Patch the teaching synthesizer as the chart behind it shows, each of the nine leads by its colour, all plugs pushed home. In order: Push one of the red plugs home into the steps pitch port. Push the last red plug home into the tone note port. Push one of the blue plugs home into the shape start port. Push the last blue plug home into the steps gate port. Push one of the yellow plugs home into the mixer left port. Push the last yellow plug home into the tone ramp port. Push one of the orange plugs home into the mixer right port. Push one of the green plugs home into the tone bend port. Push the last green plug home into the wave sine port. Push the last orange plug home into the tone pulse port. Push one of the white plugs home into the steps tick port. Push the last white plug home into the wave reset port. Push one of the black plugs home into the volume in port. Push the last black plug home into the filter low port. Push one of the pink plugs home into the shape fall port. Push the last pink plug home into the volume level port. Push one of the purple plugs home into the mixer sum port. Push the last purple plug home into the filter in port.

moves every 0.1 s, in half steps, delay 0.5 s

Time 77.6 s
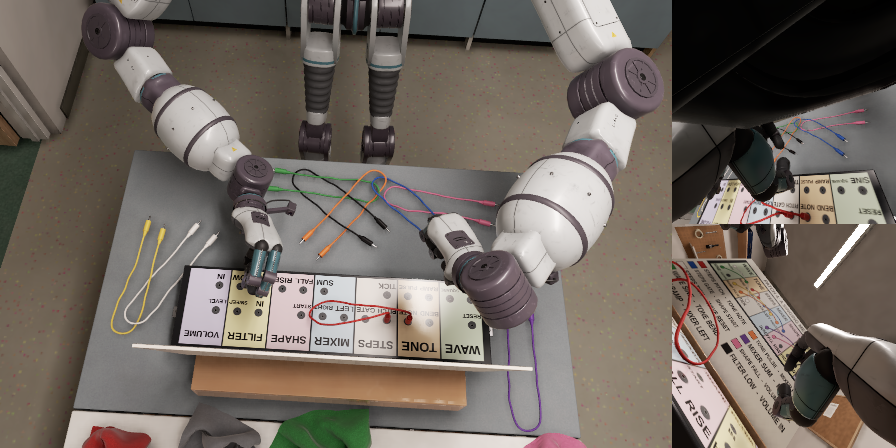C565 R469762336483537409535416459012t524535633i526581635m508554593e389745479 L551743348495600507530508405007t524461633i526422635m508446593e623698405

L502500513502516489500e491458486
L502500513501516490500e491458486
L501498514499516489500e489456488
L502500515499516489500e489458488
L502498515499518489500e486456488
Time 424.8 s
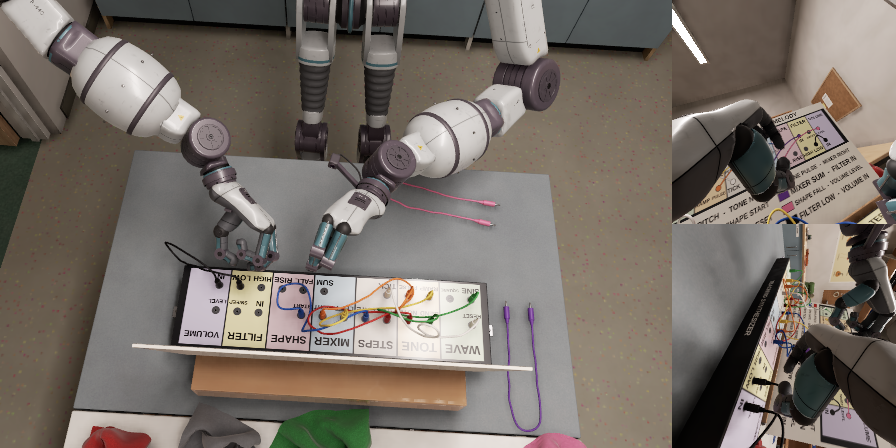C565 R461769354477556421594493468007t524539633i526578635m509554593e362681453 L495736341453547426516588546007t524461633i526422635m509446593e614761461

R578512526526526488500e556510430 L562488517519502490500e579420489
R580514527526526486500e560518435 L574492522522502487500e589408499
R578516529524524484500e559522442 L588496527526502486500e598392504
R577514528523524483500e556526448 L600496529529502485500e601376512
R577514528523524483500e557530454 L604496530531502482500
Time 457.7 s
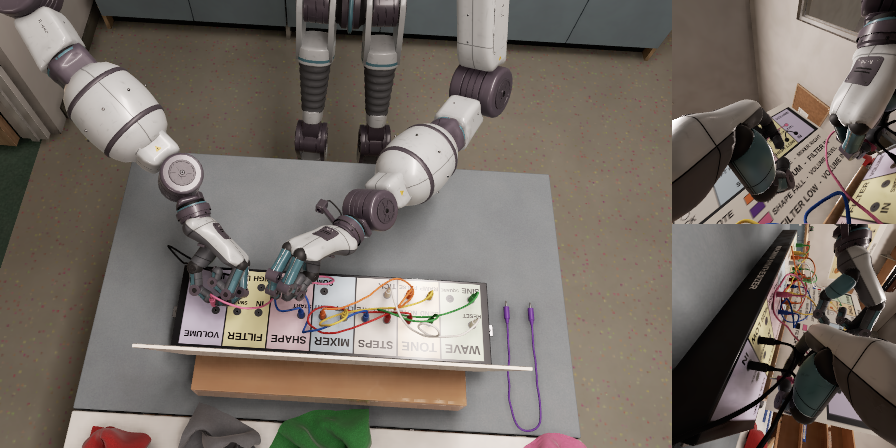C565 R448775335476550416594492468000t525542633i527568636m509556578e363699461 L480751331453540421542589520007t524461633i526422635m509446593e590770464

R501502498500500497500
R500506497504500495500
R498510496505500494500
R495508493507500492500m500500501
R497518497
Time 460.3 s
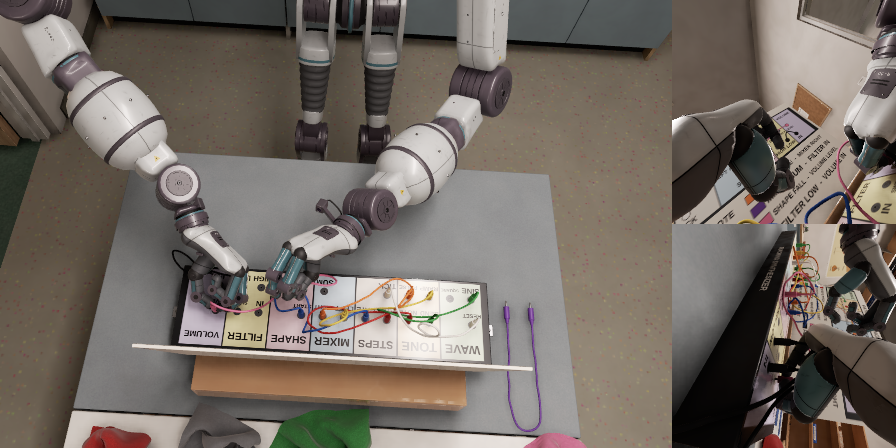C565 R448782335479555419594488468000t523543634i527568636m509556579e364703462 L480750331453540421542589520007t524461633i526422635m509446593e590770464

R497490497i499501500e497490497
Rt500500501e498496499
Rt500501500i500499500
hold
R500500500
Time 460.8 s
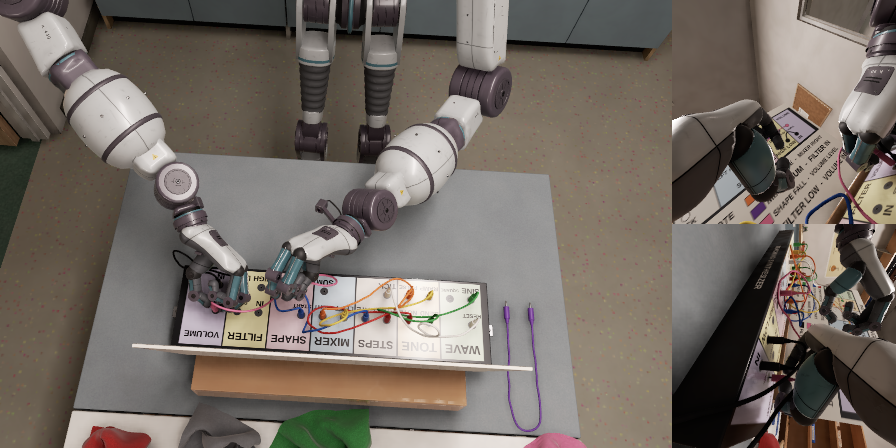C565 R447779334479555419594488468004t524541633i527576635m509554592e363701461 L480750331453540421542589520007t524461633i526422635m509446593e590770464

Rt500504500i500497500
R500500497t500505500i501495500
hold
Rt500499500i501495500
Ri500495500
Rt500499500i499500500
R500502500t501508497i501495497m500500498
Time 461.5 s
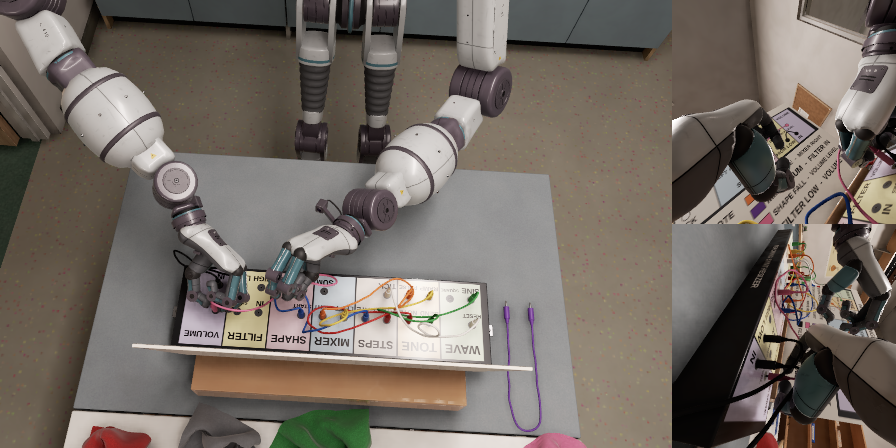C565 R447778334479555419594488468003t524542633i527575635m509554592e363699461 L480750331453540421542589520007t524461633i526422635m509446593e590770464

R500504500t502513495i502491495m500499496
R500508500
R497514500t502511495i502490495m500500496
R496522502t502513494i502488494m500500496
R496528502t503515492i502487492m500500496
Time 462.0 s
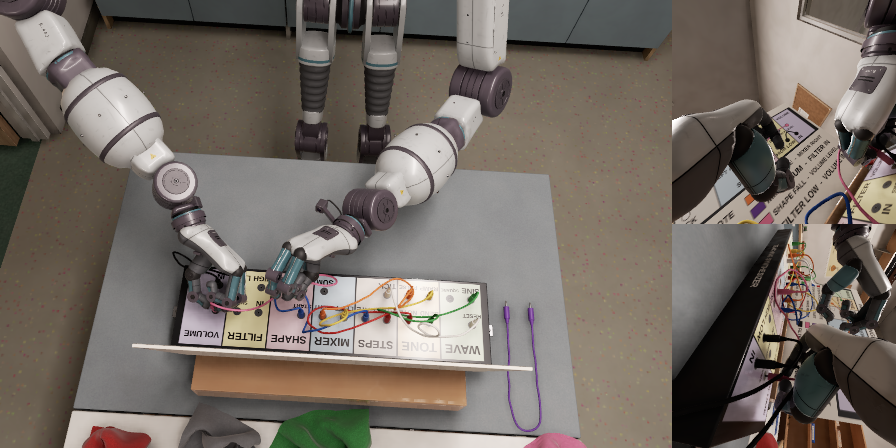C565 R447778334479555419594488468000t524543634i527569635m509554592e363699460 L480750331453540421542589520007t524461633i526422635m509446593e590770464

R494530500t504517491i503485492m500500496
Rt504519490i503483490m500500496
Rt505520488i504481489m500500496
Rt505520489m500501497
hold
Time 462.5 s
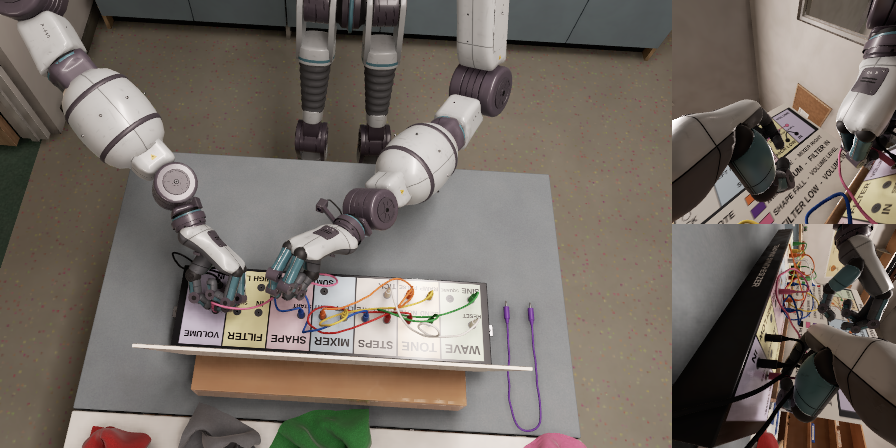C565 R447779334479554419594488468000t523546633i528568634m509554587e363700461 L480750332453540421542589520007t524461633i526422635m509446593e590770464

R497516500500498500500t505517490i503483491m500501500
R500506500t504508495i502493496m500500505
R501502498499500502500t502496500i499505501m500500507 L503498497
Rt502492501i498509501m500500508 L511494502501500498500
R502498504t502492501i498510502m500501508 L526490510505498494500
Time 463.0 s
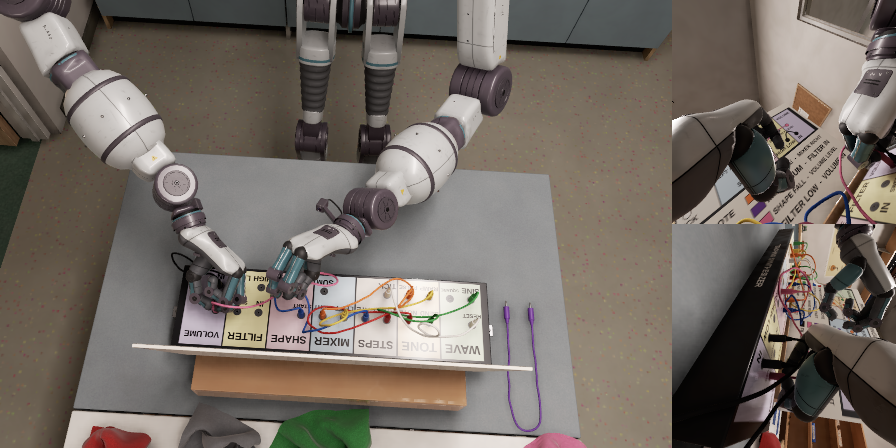C565 R447780334479555419594488468000t522547632i528568634m509554580e364702461 L480751332453540421542589520007t524461633i526422635m509446593e590770464

R506486511t502493501m500500506 L544486520509498489500
R507474519i500502501 L563484529515498486500
R507468528t499500500i500499500m499500502 L580482536519496482500
R508458531 L592480541523496480500
R509446532501500498500e479454508 L595480544526496480500
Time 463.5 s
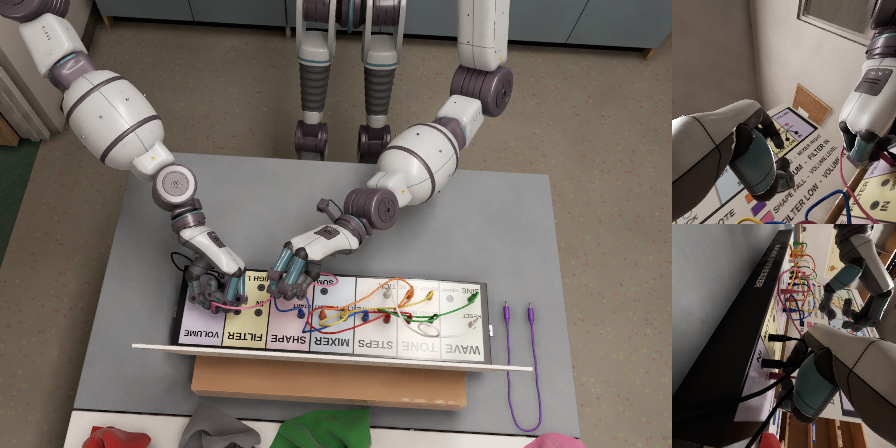C565 R447780334480555419594488468003t524542633i527575635m509554588e363702462 L482750332454541421543588521007t524461633i526422635m509446593e595769464

R505442534505504497500t500501500e479444506 L596480542527494481500
R504446535511508496500 L596480542529494483500
R499448534517512496500 L596476542530494481500
R494452534521516494500 L596478542531492482500
R491456535525520493500 L596480542532492485500
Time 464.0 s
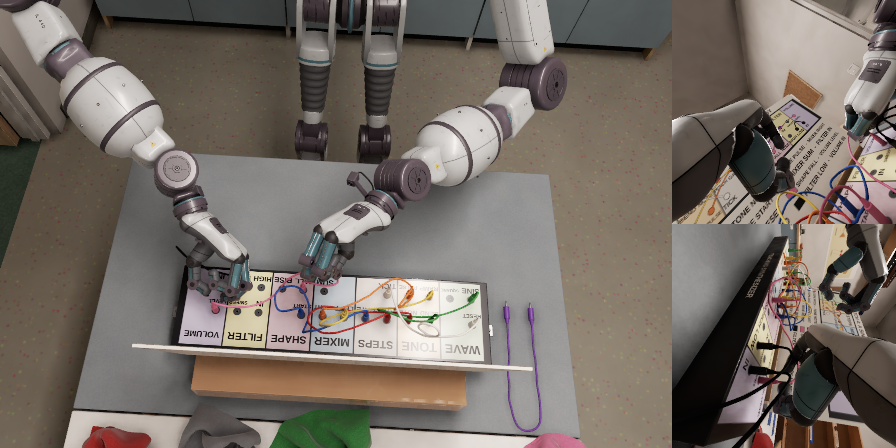C565 R449771340480554418594488468008t524538633i526578635m508554593e359694464 L501746341464559427554576535007t524461633i526422635m509446593e628752458

R490464539528520490500 L596478542533492487500
R490466539528522487500 L598476541535490488500
R488468538528522487500 L598478541535490488500
R488472538528522487500 L596480539535488491500
R487472539526524486500e492464512 L596478539536488492500
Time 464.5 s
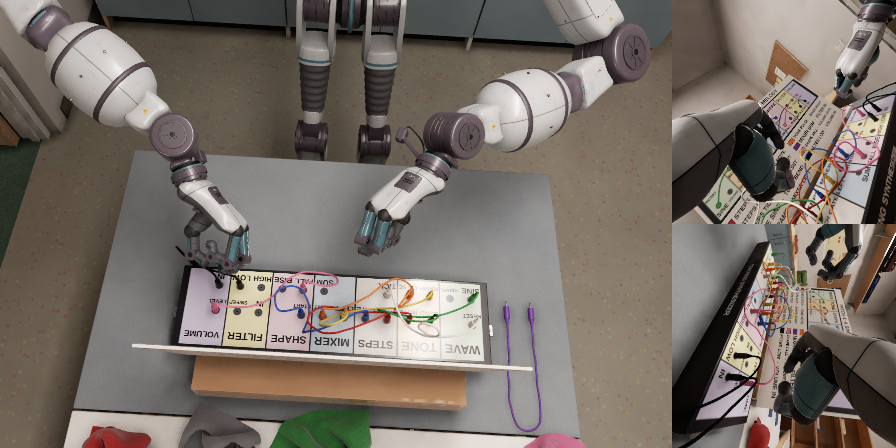C565 R448757350474565428590489458007t524539633i526578635m508554593e355679466 L527742354480580443561555556007t524461633i526422635m509446593e655727457

R488472538526524486500e492470515 L596478539535488494500
R487470536524522484500e493478520 L595478538534486495500
R487474539524522481500e489478525 L584482534531486495500
R487474539523524480500 L570488527528490495500
R484472536523524480500 L551490518521492497500
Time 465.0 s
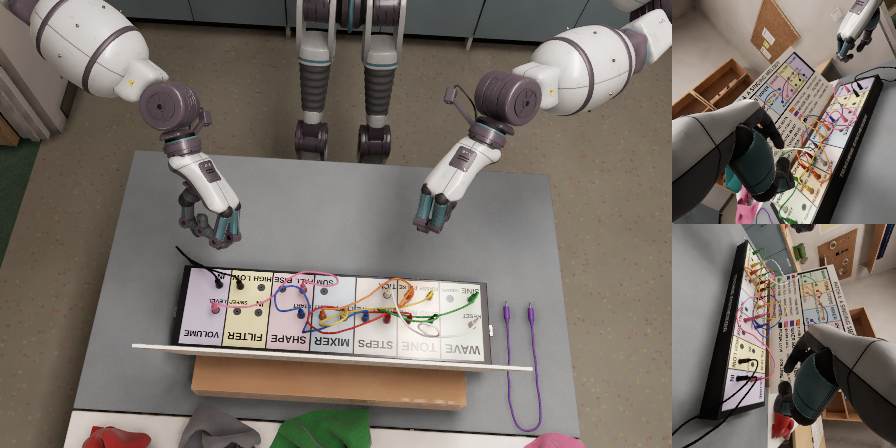C565 R445749361471582451579492439007t524539633i526578635m508554593e352670470 L554737366493595468559530575007t524461633i526422635m509446593e673702464

R484472536520524480500 L535490509514494499500
R484474536518524479500 L520496504508496499500
R484474539520524477500
R484474536518522479500
R488478532514520481500
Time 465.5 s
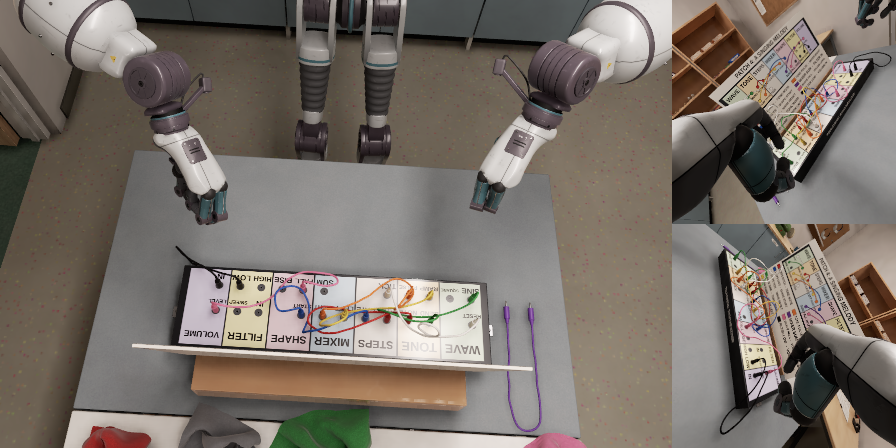C565 R442743372476593473565495424007t524539633i526578635m508554593e350665475 L574734376499600492552507585007t524461633i526422635m509446593e680687472

R489484525510516485500
R491490516506510490500
R496494507504506493500
hold
R500500500
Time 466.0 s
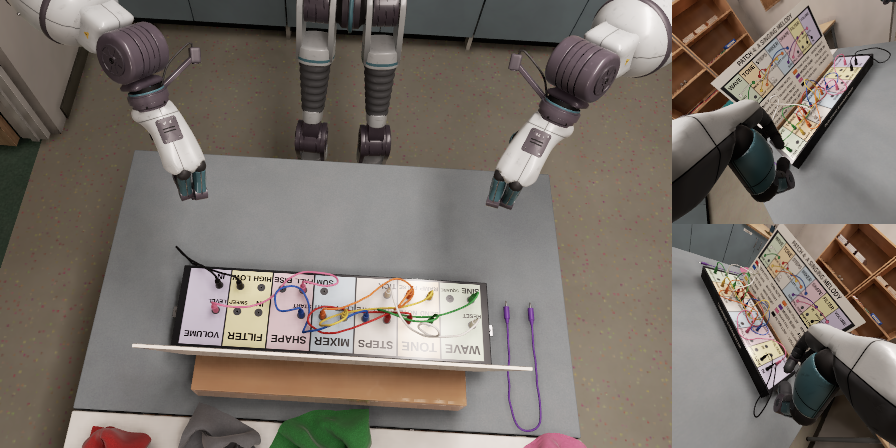C565 R438736384493600495545499411007t524539633i526578635m508554593e346662488 L579732378500600499550501587007t524461633i526422635m509446593e682683474

hold
hold
B500501500
B500503500
B501507500
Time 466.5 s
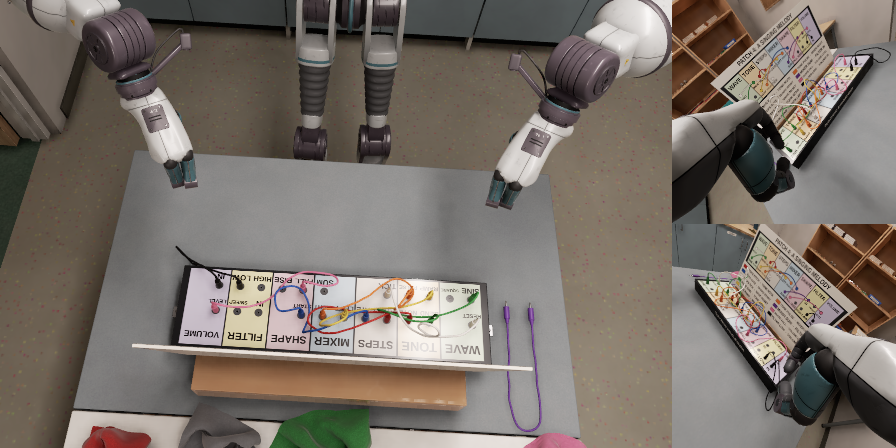C565 R437734387500600500538500407007t524539633i526578635m508554593e345662492 L579732378500600499550501587007t524461633i526422635m509446593e682683474

B502512500
B502516500
B502519500
B502523500
B503526500
B503529500
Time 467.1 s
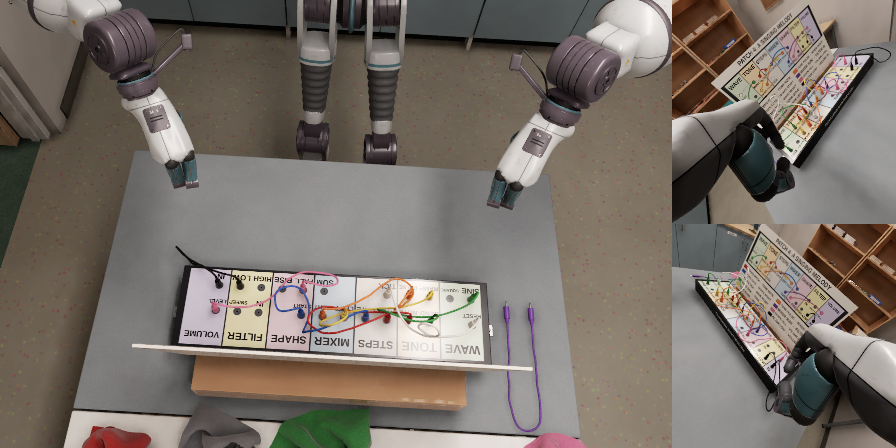C565 R438734387500600500538500408007t524539633i526578635m508554593e347662492 L580732378500600499550501587007t524461633i526422635m509446593e683683474

B504531500
B504534500
B504536500
B504537501
B505538501
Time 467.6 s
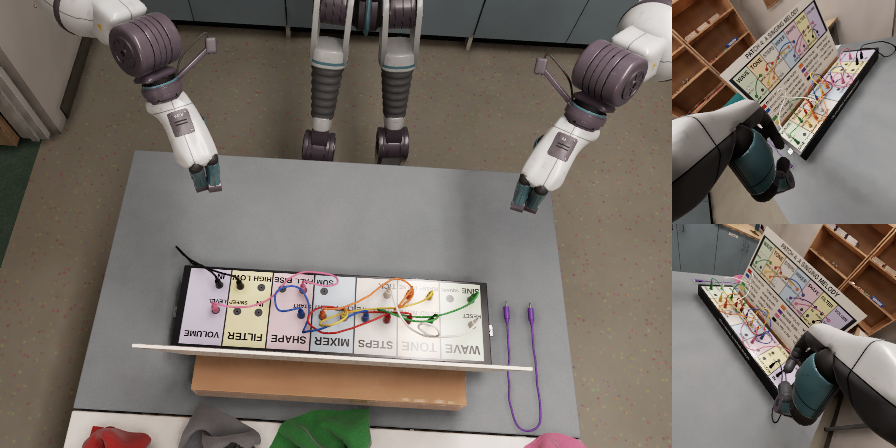C565 R449734385500600500538500408007t524539633i526578635m508554593e357662490 L591732376500600499550501587007t524461633i526422635m509446593e694683472

B505539500
B504539500
B504539500
B505539500
B505538500
